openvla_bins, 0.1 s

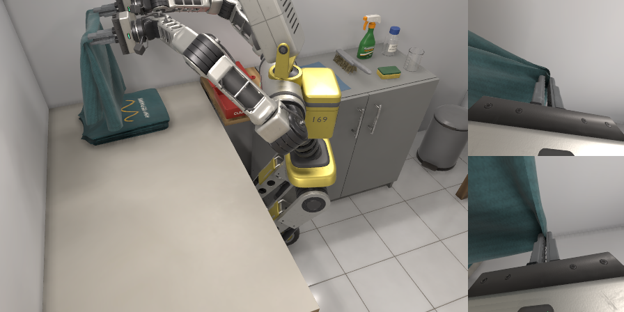R -462 -488 1255, -97 21 -8, -10 -71 -69, 4. L -419 -348 1100, -97 21 -9, -9 -72 -69, 7. Base. Camera 1748, -1 -73 -68

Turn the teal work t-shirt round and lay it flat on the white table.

128 128 128 128 128 128 4 128 128 128 128 128 128 18 128 128 128
